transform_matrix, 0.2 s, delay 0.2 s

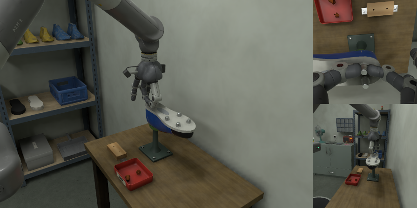R 651 113 225, 0 0 -100, 17 99 0, 9, tips 0 -18 158, 30 95 176, 0 14 161, -30 96 176. Camera 128 -649 644, 54 73 -41, 81 -59 0
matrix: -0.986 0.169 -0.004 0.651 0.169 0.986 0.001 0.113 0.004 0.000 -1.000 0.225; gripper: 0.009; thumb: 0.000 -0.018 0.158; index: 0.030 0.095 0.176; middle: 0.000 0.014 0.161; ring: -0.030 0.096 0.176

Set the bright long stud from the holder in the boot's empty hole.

matrix: -0.598 0.801 -0.002 0.652 0.801 0.598 0.001 0.112 0.002 -0.001 -1.000 0.224; gripper: 0.000; thumb: 0.000 0.000 0.147; middle: 0.000 -0.015 0.140
